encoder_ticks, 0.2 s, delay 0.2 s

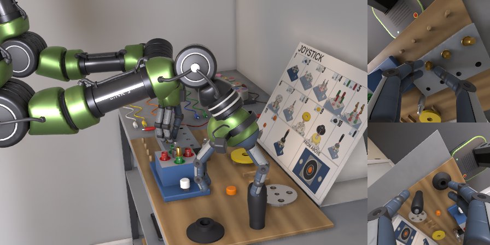R joints 12 4 103 -11 -72 -162, 523 -329 141, -6 3 -100, -87 49 7, 76, tips 0 -47 146, 12 46 147, -12 46 147. L joints -18 5 87 -32 -81 -112, 503 130 58, -10 -6 -99, 65 75 -11, 20, tips 0 19 145, 12 -18 147, -12 -18 146. Torso joints 776. Base. Camera 272 -1111 601, 20 91 -37, 97 -23 -6
2179,2091,3221,1921,1224,207,76,0,-47,146,12,46,147,-12,46,147,1839,2110,3042,1682,1123,777,20,0,19,145,12,-18,147,-12,-18,146,776,0,0,2048

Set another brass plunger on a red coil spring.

2179,2091,3221,1921,1224,207,77,0,-48,145,12,47,147,-12,46,147,1839,2110,3038,1682,1127,779,13,0,14,145,12,-13,147,-12,-13,147,776,0,0,2048
